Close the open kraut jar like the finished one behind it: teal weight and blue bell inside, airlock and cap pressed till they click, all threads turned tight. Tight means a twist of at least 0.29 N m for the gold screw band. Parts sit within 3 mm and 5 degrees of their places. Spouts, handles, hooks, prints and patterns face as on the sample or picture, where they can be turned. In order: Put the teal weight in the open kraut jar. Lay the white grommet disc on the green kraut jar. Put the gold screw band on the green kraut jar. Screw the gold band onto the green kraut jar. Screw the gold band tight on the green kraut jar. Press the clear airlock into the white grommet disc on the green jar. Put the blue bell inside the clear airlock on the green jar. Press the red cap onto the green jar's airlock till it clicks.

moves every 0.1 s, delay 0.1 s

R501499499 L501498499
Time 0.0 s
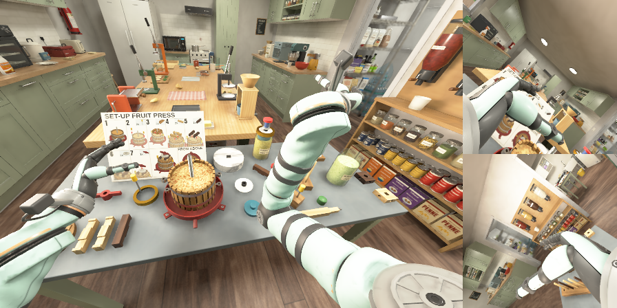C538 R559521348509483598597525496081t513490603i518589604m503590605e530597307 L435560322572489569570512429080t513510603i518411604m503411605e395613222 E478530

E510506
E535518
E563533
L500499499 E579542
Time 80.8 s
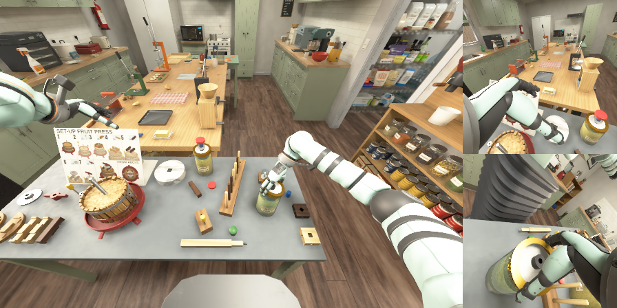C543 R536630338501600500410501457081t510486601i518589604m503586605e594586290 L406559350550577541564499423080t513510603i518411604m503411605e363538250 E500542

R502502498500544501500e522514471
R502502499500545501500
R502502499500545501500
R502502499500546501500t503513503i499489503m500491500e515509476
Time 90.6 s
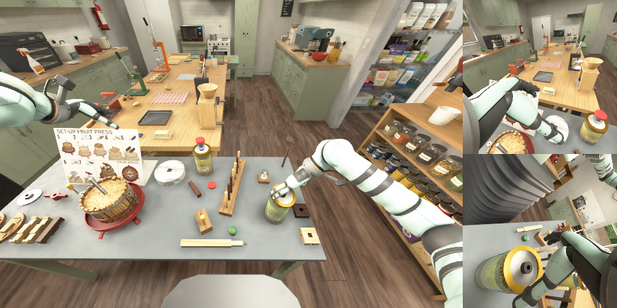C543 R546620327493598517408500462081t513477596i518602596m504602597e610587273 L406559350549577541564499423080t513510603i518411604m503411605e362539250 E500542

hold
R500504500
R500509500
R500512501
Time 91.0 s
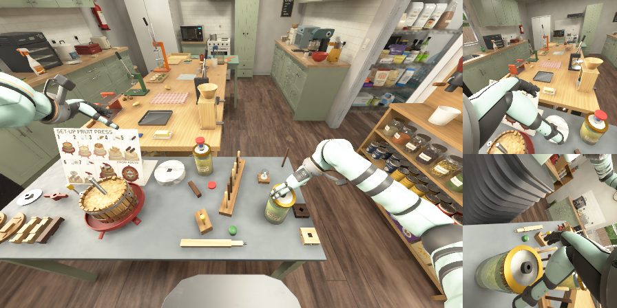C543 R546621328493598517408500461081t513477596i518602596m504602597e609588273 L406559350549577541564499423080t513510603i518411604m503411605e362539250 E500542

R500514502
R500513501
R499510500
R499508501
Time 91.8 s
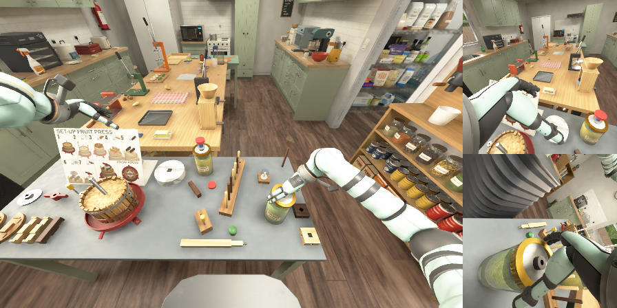C543 R545630329493598517408500461081t513477596i518602596m504602597e606593272 L406559350549577541564499423080t513510603i518411604m503411605e362539250 E500542

hold
Rt500505503i500494504m500495503
R501499499
Ri500494504m500495504e498504499
Ri500493504m500496503
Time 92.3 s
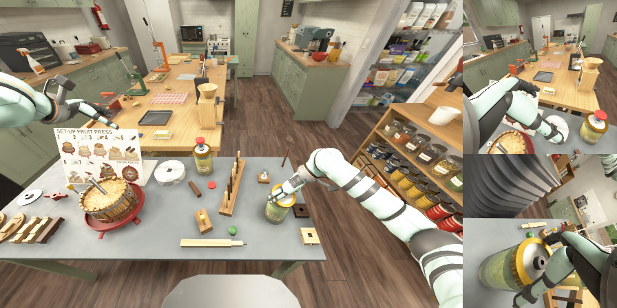C543 R545630329493598517408500461081t513481599i518597600m504598600e606593272 L406559350549577541564499423080t513510603i518411604m503411605e362539250 E500542

Rt500502501i500494504m500496503
Ri500493504m500495503
Rt500502501i500497502m500495503
Rt500503502i500498501m500494503
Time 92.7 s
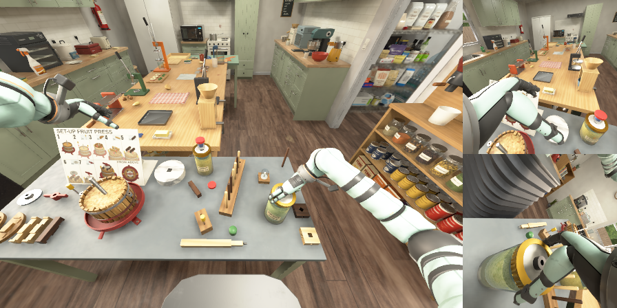C543 R545630329493598517408500461081t513483600i518592603m504593604e606593272 L406559350549577541564499423080t513510603i518411604m503411605e362539250 E500542

Rt500503502m500494501
Rt500504502m500494500
Rt500502501m500495500
Rt500505501i500493502m500499500
Rt500510502i500490503m500497501
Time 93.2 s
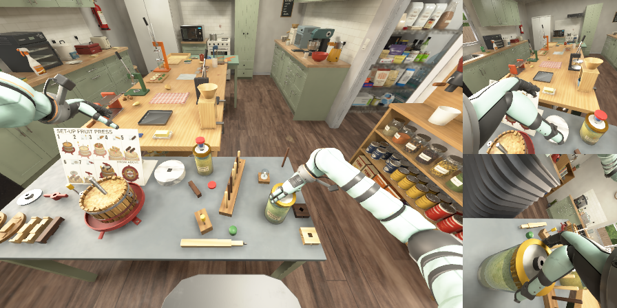C543 R545630329493598517408500461081t513485601i518593603m504588605e606593272 L406559350550577541564499423080t513510603i518411604m503411605e362539250 E500542

Rt500515503i499488503m500495501
Ri499490503m500494501
Rt499511502i499490503m500493501
hold
hold
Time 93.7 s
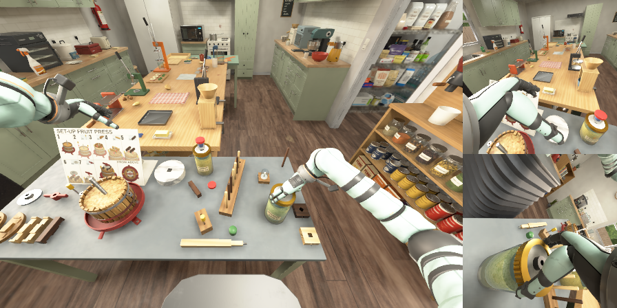C543 R545630329493598517408500461081t513489602i518590604m504589605e606593272 L406559350549577541564499423080t513510603i518411604m503411605e362539250 E500542

R501498499500496501500
R501498500500492501500
R501498500500488500500
R501498500500485500500
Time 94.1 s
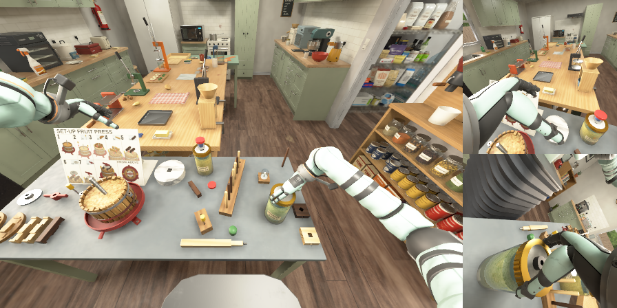C543 R545630329491598516413500451081t514489602i518590604m503589605e605592274 L406559350549577541564499423080t513510603i518411604m503411605e362539250 E500542

R501498499500484500500
R501497499500484500500
R501496499500486500500t497510502
R501496499500488500500
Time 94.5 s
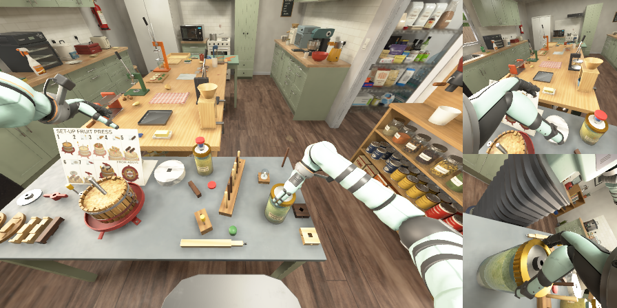C543 R546630329487598513426499433081t514489602i518589604m503588605e603590279 L406559350549577541564499423080t513510603i518411604m503411605e362538250 E500542

R500496499500492500500
R500496499500496500500
Rt496511503i500492503m501494501
hold
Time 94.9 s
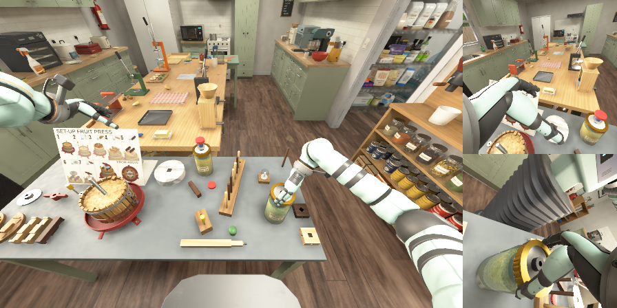C543 R545629329486598512431499427081t512488602i518589604m503588605e602589281 L406559349549577541564499423080t513510603i518411604m503411605e362538250 E500542

hold
hold
Rt501513502
hold
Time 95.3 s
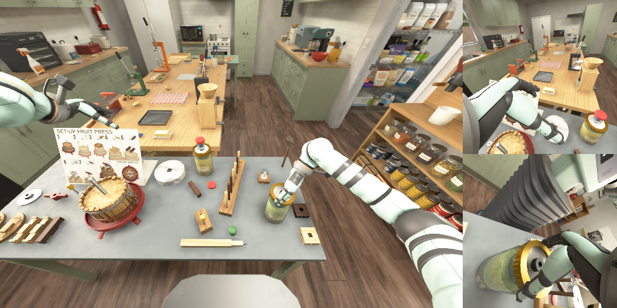C543 R546629329486598512431499427081t511487602i518589604m504588606e602589281 L406559350549577541564499423080t513510603i518411604m503411605e362539250 E500542

R501496499
R500493498t499509502m501492501
R500489498
R500487499
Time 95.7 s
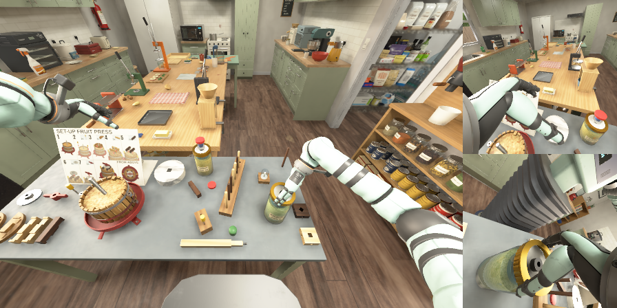C543 R546626329486598512431499427081t513490603i518590604m504589606e602587281 L406559350549577541564499423080t513510603i518411604m503411605e362538250 E500542

R500487499
R501489499
R501492499
hold
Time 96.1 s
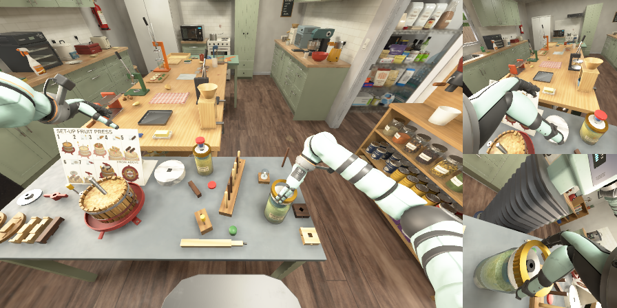C543 R546622329486598512431499427081t512489603i518590604m504589606e603585282 L406559350549577541564499423080t513510603i518411604m503411605e362539250 E500542

hold
hold
Rt499508502i498492503m500493501
Rt500507501
Rt500506501i498493502
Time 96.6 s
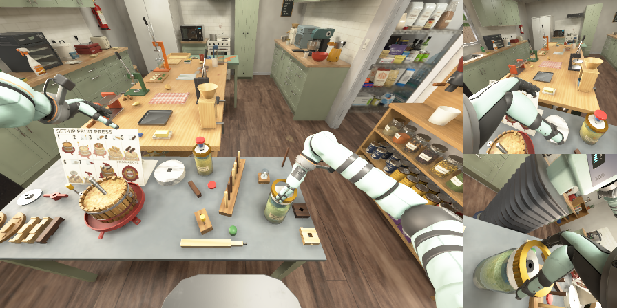C543 R546622329486598512431499427081t512488602i518590604m503589606e603585282 L406559350549577541564499423080t513510603i518411604m503411605e362538250 E500542

Ri499494502m501494500
Rt499505501
hold
Rt498504501i499496502m501495501
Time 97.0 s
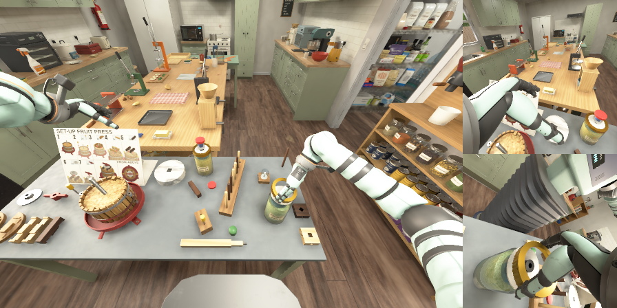C543 R546622329486598512431499427081t513488602i518589604m503588606e603585282 L406559350549577541564499423080t513510603i518411604m503411605e362538250 E500542

R501499500498500498500
R501501500495500497500
R500502500492500495500
R500504500490500494500i499497501m501496500
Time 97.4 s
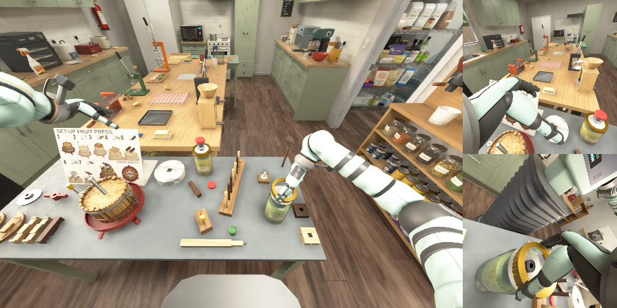C543 R546623329489599506431497427081t512487602i518588604m503588606e602584284 L406559350549577541564499423080t513510603i518411604m503411605e362538250 E500542

R500504500491500494500
R499504500493500495500
R500505499496500497500
R501507498
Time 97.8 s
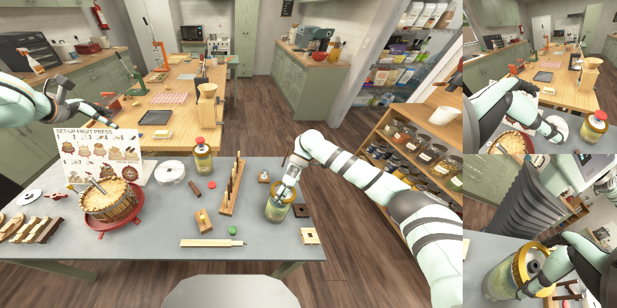C543 R546625329497600494431494428081t512488602i517589604m504589606e599581289 L406559350549577541564499423080t513510603i518411604m503411605e362538250 E500542

R501508498500500500500
R501507499
R500504499
R500501499
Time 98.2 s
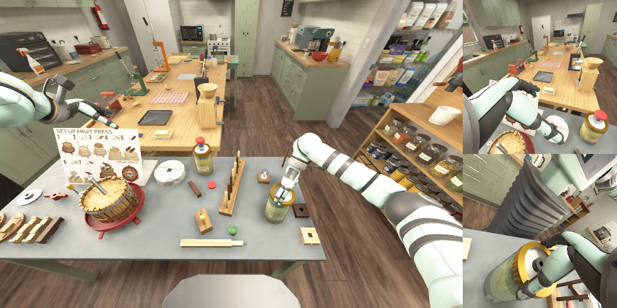C543 R546629329498600493431493428081t512488602i517589604m504589606e597583289 L406559350549577541564499423080t513510603i518411604m503411605e362538250 E500542

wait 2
Lm500501500
Li498500500m500513500
Li497500500m500540488
Li496500500m501547471
Li497500500m502537460
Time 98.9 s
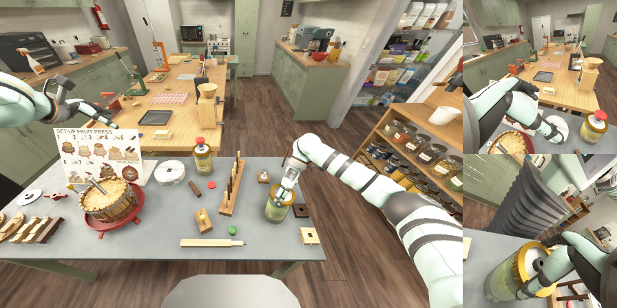C543 R546629329498600493431493428081t512488602i517589604m504589606e597583289 L406559350549577541564499423069t513510603i515411604m503447595e362538250 E500542

Li498500500m502517468
hold
hold
hold
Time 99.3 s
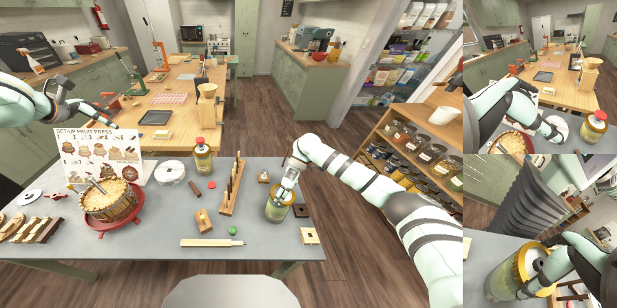C543 R546629329498600493431493428081t512488602i517589604m504589606e597583289 L406559350549577541564499423060t513510603i513411604m505463563e362538250 E500542

Rt500502501i500498501m500497501 Lm500500499
Rt499500500i500501500m500500501
Rt500499500m500501499
Ri500502499m500502499
Rt500499500i500503499m500503498
Rt500499500i500503498m500503498
Rt500494496i500508495m500508495
Rt501490493i500510493m500511493
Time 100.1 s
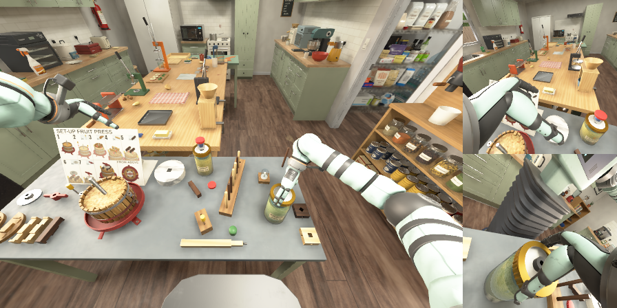C543 R546629329498600493431493428081t512484601i518593603m504592604e597583289 L406559350549577541564499423061t513511603i513411604m505463563e362538250 E500542

Rt498493495i500509494m500508495
Rt500498498i500505496m499503498
Ri500502497
hold
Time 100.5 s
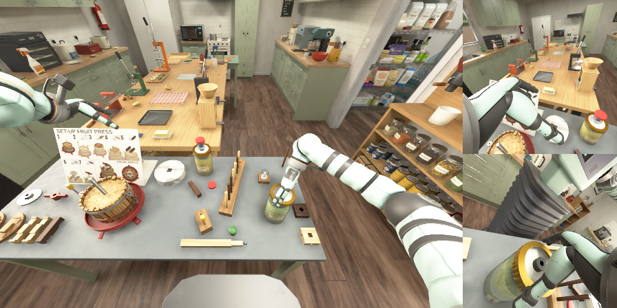C543 R546629329498600493431493428081t512476596i517599600m504601598e597583289 L406559350549577541564499423061t513511603i513411604m505463563e362538250 E500542

hold
hold
Ri500501500
hold
hold
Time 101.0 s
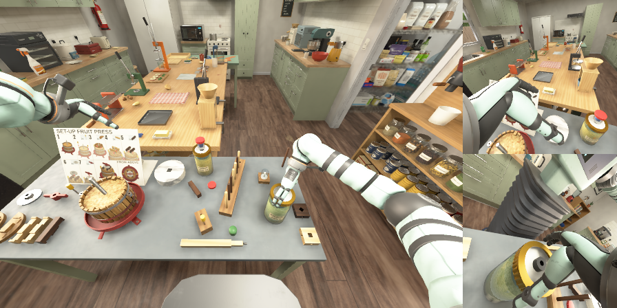C543 R546629329498600493431493428081t513478597i518601597m503601599e597583289 L406559350549577541564499423061t513511603i513411604m505463563e362538250 E500542

R501493499 L507501498t500495501i500505501
R501486499 L514503497t500489501i500511501
R501480499 L522506496500501500500t500488501i500511501
R503476498 L531510494500503500500t500487500i500512500
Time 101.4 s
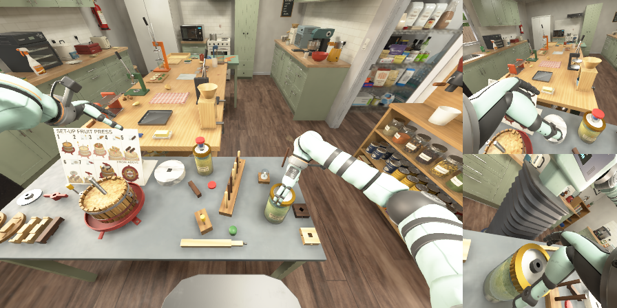C543 R546624329498600493431494428081t513478597i518601598m503601599e598580290 L412561349550577541564499423047t513501605i513421605m505463563e362541253 E500542

R513479497500502500500 L539514493500505500500t500488500i500513500
R524485495501504500500 L545516493500507500500t500488500i500513500
R534492492502506499500 L549517493500509500500t500493500i500506500
R541497491502508499500 L551517492500509500500t502475495i502523495m500500498
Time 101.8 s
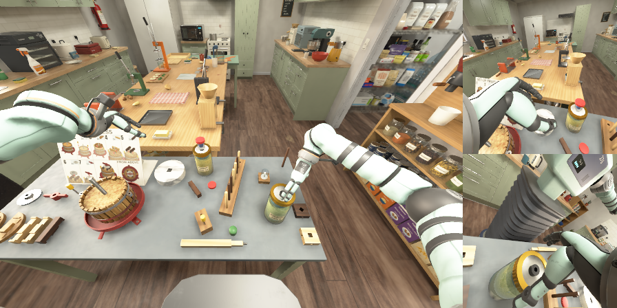C543 R555618327498600495427495432081t513478597i518601598m503601599e607575284 L431568346553577536556499417027t513488605i513435605m505463563e365550263 E500542

R544498491502508499500e523496474 L551517492500509500500t500498500i500503500m499500500
R542498491502507499500 L551518492500509500500t500501500i500501500m500500501
R536499492501506499500 L550518493500509500500t499507502i499491502m500500501
R529499493501505499500 L549518493500509499500i499496501
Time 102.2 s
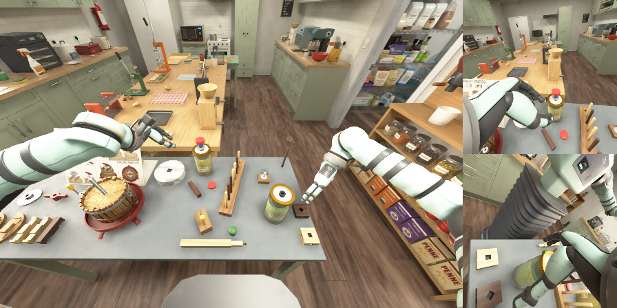C543 R573618324499600498420498440081t513478597i518601598m503601599e615573274 L453577343557577528544500410019t513484604i514439605m505463563e373561278 E500542

R521498495501504499500 L548518493500509499500
R514498496501502499500 L548518493501509500500
L549518493501509500500
R501499498 L549518492500509500500
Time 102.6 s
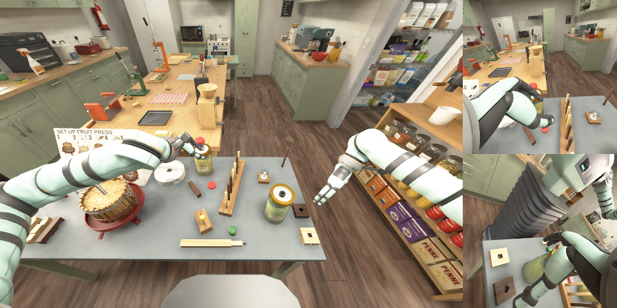C543 R580618323500600500418500443081t513478597i518601598m503601599e618571270 L475586340561577520532500405021t513484605i513437606m505463563e386572290 E500542

L549518492500509500500
L549517493500509499500
L548517493500509499500
L548518492500509500500
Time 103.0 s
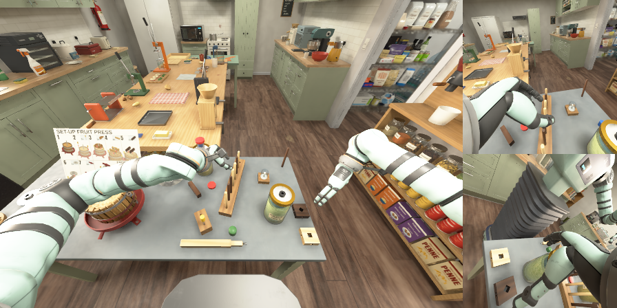C543 R580618322500600500418500443081t513478597i518601598m503601599e618571269 L497594337563577512518500402021t513484605i513437606m505463563e403581297 E500542

R499498499 L548518492500509499500
R499498499500501500500 L548517493500509499500e537511508
L548517493500509500500e538507507
L548517493501508500500e538507505
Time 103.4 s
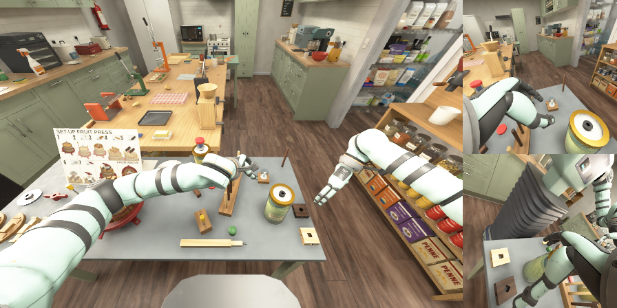C543 R580618322500600499417500444081t513478597i518601598m503601599e618571269 L520603334564577502505499400021t513484605i513437606m505463563e420586301 E500542

L547517494501508499500e537506503
L544517494500508499500e535504501
L535517495500506499500e530504499
L525517496500504499500
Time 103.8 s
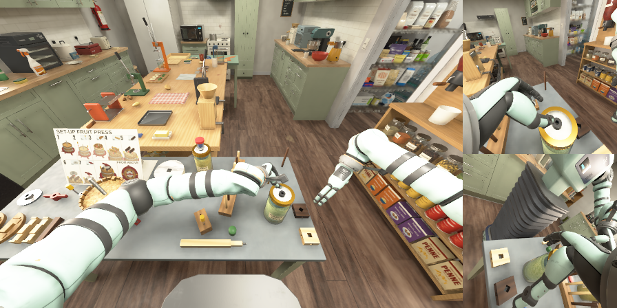C543 R579618322500600499417500444081t513478597i518601598m503601599e618571269 L537610331564577496494500400021t513484605i513437606m505463563e432587302 E500542

L513516498
L504512499
L500506499
hold
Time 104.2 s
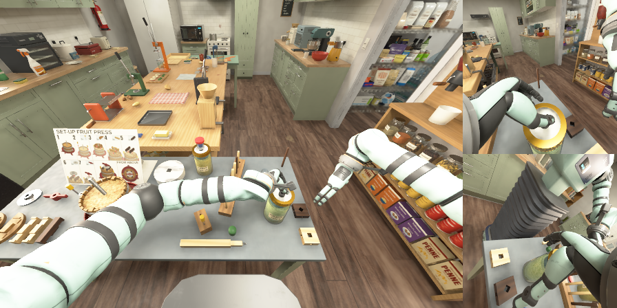C543 R579618322500600499417500444081t513478597i518601598m503601599e618571269 L543617330564576494492500400021t513484605i513437606m505463563e439590300 E500542

hold
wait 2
L498498500
R498499499
L498498500
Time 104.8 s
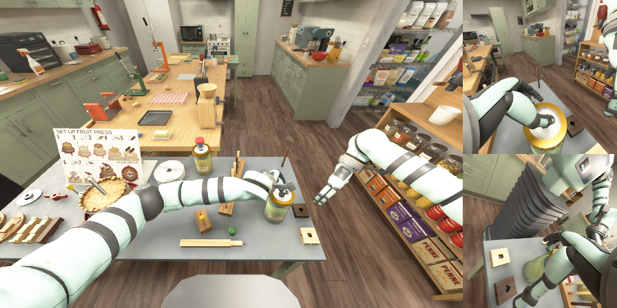C543 R579618322500600499417500444081t513478597i518601598m503601599e618571269 L543617331564576495492500400021t513484605i513437606m505463563e439590300 E500542

hold
hold
hold
L499502499501500502500t500502500i500498500
L499506498501500505500
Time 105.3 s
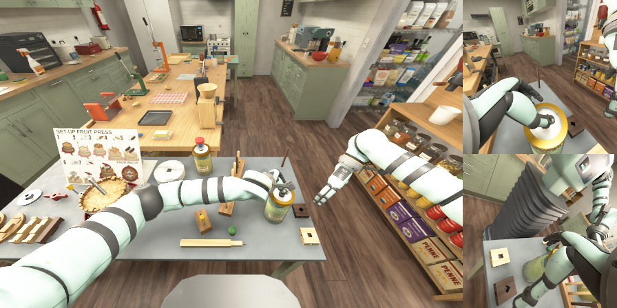C543 R579618322500600499417500444081t513478597i518601598m503601599e618571270 L543617331564577495492500400021t513484605i513437606m505463563e439590300 E500542

L499510498501500507500
L499513498500500509500
L499513499500500507500
L500512499501500504500e506498500
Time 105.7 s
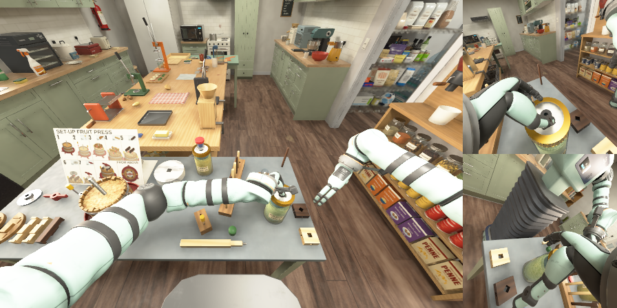C543 R579618322500600499417500444081t513478597i518601598m503601599e618571270 L543623330555583495492500400023t513486605i513436606m505463563e442590300 E500542

L499511499
L499508499500500501500
L499505498
hold
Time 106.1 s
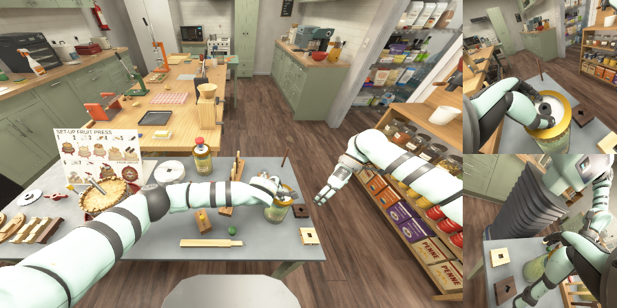C543 R579618323500600499417500444081t513478597i518601598m503601599e618571270 L543628331553585496492500400023t513485605i513436606m505463563e443590300 E500542

R499498499
hold
Lt499496500i500503500
Lt499494500i500506500
hold
Lt499494500i500506500
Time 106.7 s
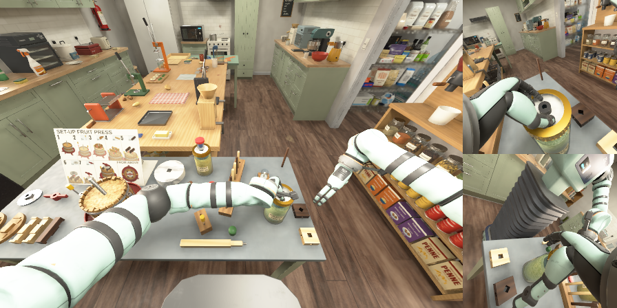C543 R579618323500600499417500444081t513478597i518601598m503601599e618571270 L543628331553585496492500400019t514482605i513438606m505463563e443590300 E500542

Lt499494500i500507500
Lt499494499
Lt499494499i500507499
Lt499499499i500508499
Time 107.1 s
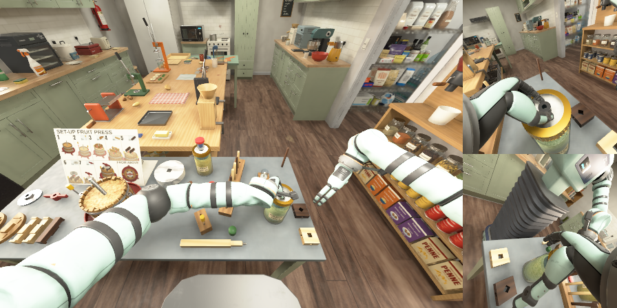C543 R579618323500600499417500444081t513478597i518601598m503601599e618571270 L543628331553585496492500400011t514477605i513444606m505463563e443590300 E500542

Lt499496499i500506499
Lt500489497i501512496m500500498
Lt501481494i502517493m500500497
Lt501479493i503519493
Lm500500497
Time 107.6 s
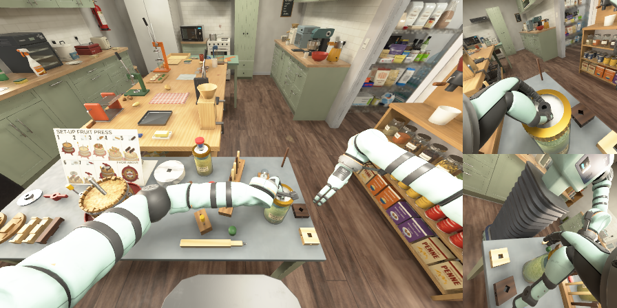C543 R579618323500600499417500444081t513478597i518601598m503601599e618571270 L543628331553585496492500400010t514477604i513447605m505463561e443590300 E500542

hold
Lt501481494m500500497
hold
hold
L499497499m500500497
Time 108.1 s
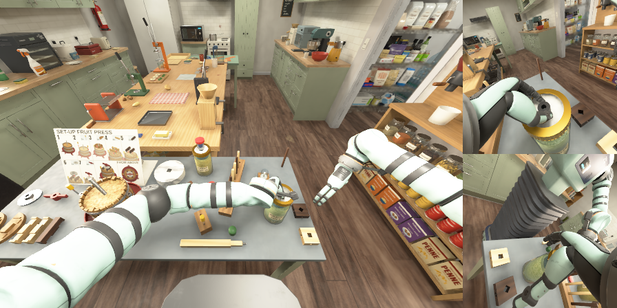C543 R579618323500600499417500444081t513478597i518601598m503601599e618571270 L543628331552585496492500400009t514476604i514447606m505463557e443590300 E500542

L499495499
L499494499t501484495i501516494
L499494499t501490498i500510497m500500498
L499494499t501492498i500509497m500499498
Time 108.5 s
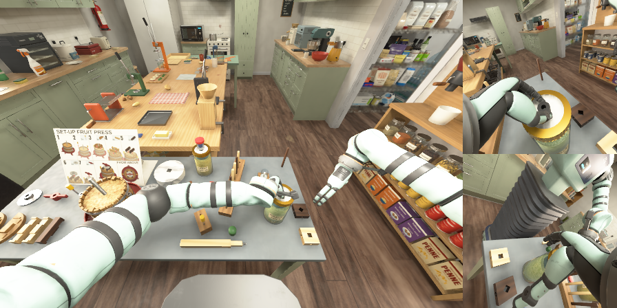C543 R579618323500600499417499444081t513478597i518601598m503601599e618571270 L543627330552585496492500400009t513476604i514446606m505463554e443590300 E500542

L499494499t501491498
L499494499i501508498
L498494499t501489497i501509497
Lt502487497i502511497
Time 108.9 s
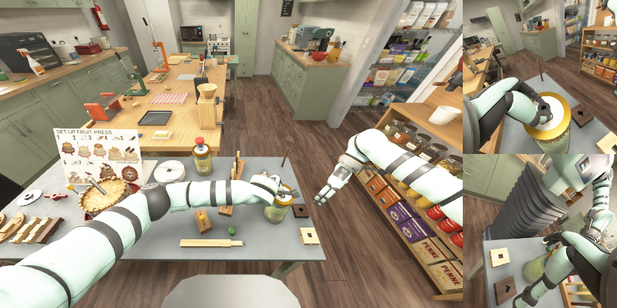C543 R579618323500600499417499444081t513478597i518601598m503601599e618571270 L543625330552585496492500400010t513477605i513446605m505462553e443590300 E500542

L498496499t502485496i502513496
Lt501488497i502511497
Lt500491498i501509498
hold
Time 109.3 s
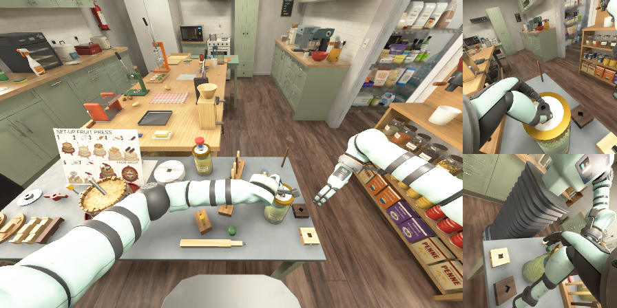C543 R579618323500600499417500444081t513478597i518601598m503601599e618571270 L543625331553585496492500400009t514476604i513446605m505462552e443589300 E500542

Lt500492498
hold
L500499498
hold
